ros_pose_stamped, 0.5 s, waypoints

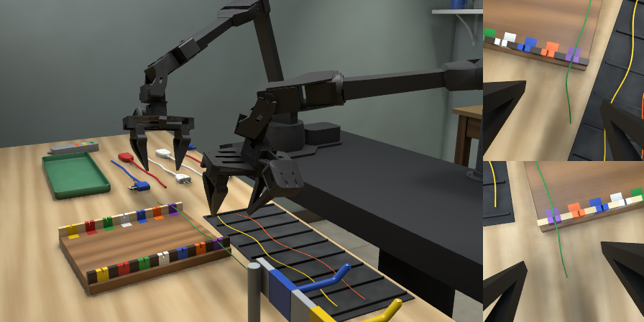R 496 -269 106, 12 34 -93, 99 2 14, 66. L 486 34 106, 15 -30 -94, -99 -2 -15, 66. Camera 852 727 420, -46 -84 -28, -87 49 -1
right_pose: {position: {x: 0.4961, y: -0.2688, z: 0.1059}, orientation: {x: -0.679, y: -0.711, z: -0.170, w: 0.075}}
right_gripper: {position: 0.0660}
left_pose: {position: {x: 0.4861, y: 0.0344, z: 0.1062}, orientation: {x: 0.695, y: -0.698, z: 0.164, w: 0.053}}
left_gripper: {position: 0.0660}

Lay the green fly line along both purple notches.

right_pose: {position: {x: 0.4931, y: -0.2763, z: 0.1409}, orientation: {x: -0.678, y: -0.711, z: -0.171, w: 0.075}}
left_pose: {position: {x: 0.4842, y: 0.0411, z: 0.1407}, orientation: {x: 0.696, y: -0.697, z: 0.164, w: 0.054}}
